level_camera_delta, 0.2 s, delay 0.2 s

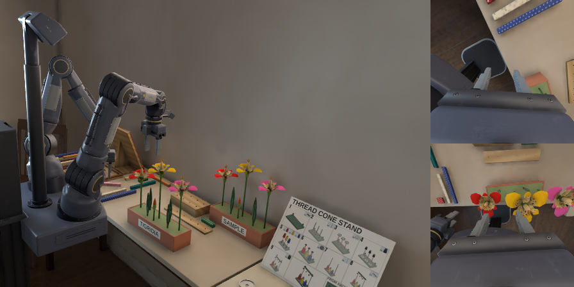R -222 561 1605, -1 100 1, 73 1 -69, 60. L -464 743 1720, -1 100 0, 97 1 24, 50. Base. Camera 925, 2 30 95, 100 -8 0

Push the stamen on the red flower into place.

R456554533501500501464 L500500500 B500500500
